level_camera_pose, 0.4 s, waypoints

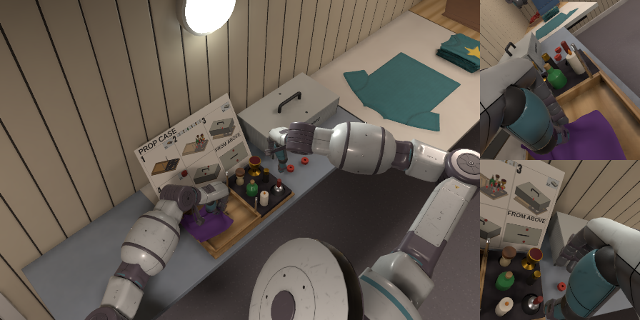R 130 1192 991, 0 100 0, -23 0 97, 60, tips 22 18 153, 30 98 154, 6 98 154. L -63 1369 913, 15 98 14, -71 21 -67, 0, tips 19 -38 153, 26 -59 153, 5 -59 153. Base. Camera 2230, 0 77 64, 100 0 0
R533798498500600500477500597060t500500500i500500500m500500500 L484842478515598514429521433000t500500500i500500500m500500500 B500500500

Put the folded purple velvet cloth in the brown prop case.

L488846482515598515429521433001t505476492i502513494m501506497
